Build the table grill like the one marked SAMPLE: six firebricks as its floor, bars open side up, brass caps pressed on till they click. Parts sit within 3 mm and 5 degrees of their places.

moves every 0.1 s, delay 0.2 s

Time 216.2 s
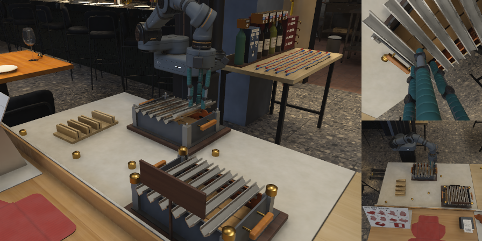C524 R517599511496600496424500565036e491515565

hold
R500505500
R500510499499499499500
R500513499
R500512500
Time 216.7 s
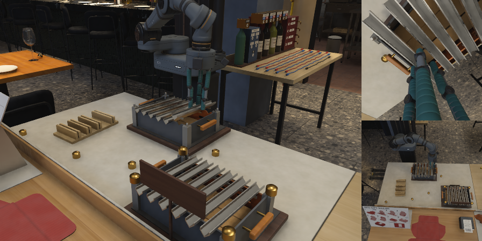C524 R517601511496600496424500565036e491515565

R500510501
R501508500
R501505500
hold
hold
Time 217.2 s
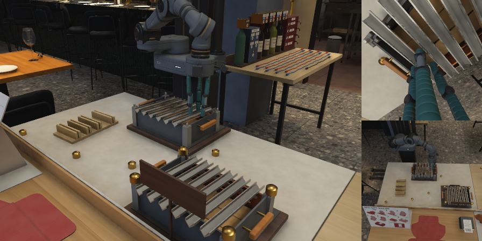C524 R517606511497600495424501565036e491518565

R500501500501500500510
R500501500501500500505
hold
hold
hold
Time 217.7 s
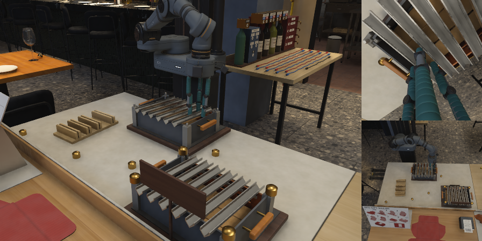C524 R517606511497600496424500565041e491518564

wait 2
R500496500
R500492500
R501486498500499500500
R503482494500497500497
R509480483500491501500
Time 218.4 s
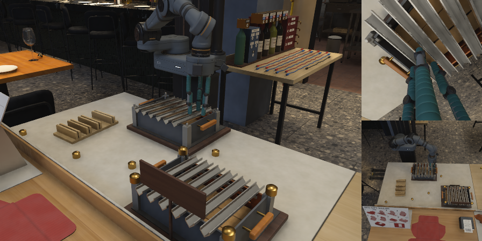C524 R517604511497600496424500565041e491518565

R516481470500486501500
R521488461501483501500
R521497458501481501500
R520509459501480502500
R518519461500482502500
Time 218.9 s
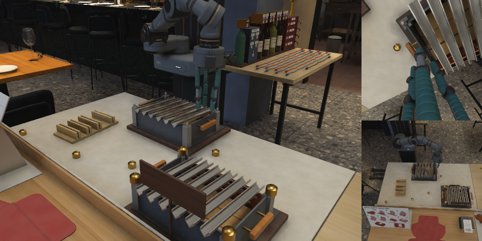C524 R524595497497600496411499546038e498517555

R515531468499486501500
R509539477499490500500
R503539486499495500500
R500533493
R500524497
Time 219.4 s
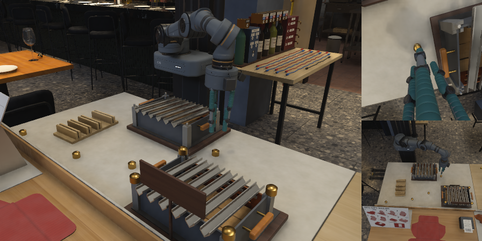C524 R532610481497600497402497520038e512533538

R500515499e497513500
R499507499499500500500e497507501
hold
hold
R501507499
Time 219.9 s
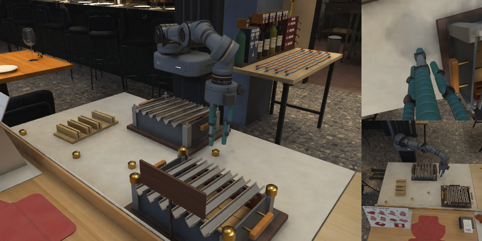C524 R532619480496600496402497520038e513541537

R501515499500499500500
R501519499
R500519499
R500515499
R500512499
